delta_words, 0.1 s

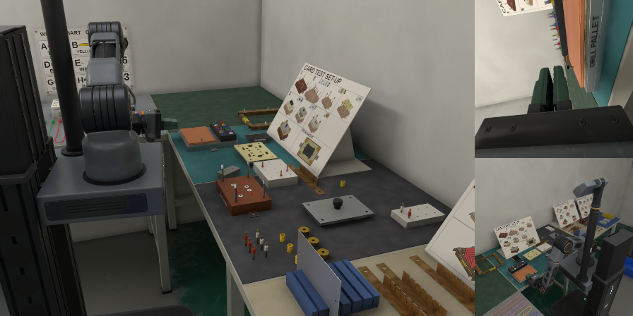R -235 487 1432, 95 10 31, -10 100 -2, 5. Base. Camera 557, 0 40 92, 100 1 0

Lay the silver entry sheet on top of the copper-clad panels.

R left 3 up 53 near 4 tipaway 0 open 3 B500500500
